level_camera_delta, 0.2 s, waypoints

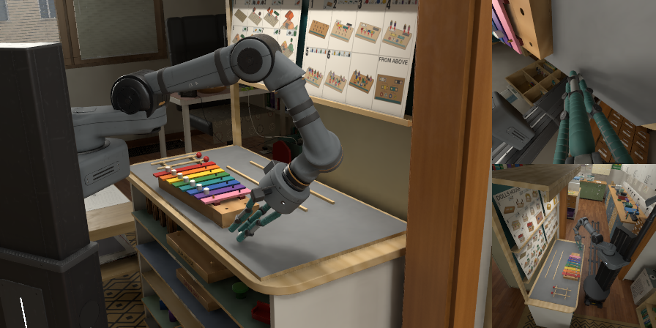R -39 543 1177, -62 72 30, 77 63 9, 18. Base. Camera 586, -1 31 95, 100 4 0

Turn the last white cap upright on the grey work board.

R499500502501512513494 B500500500
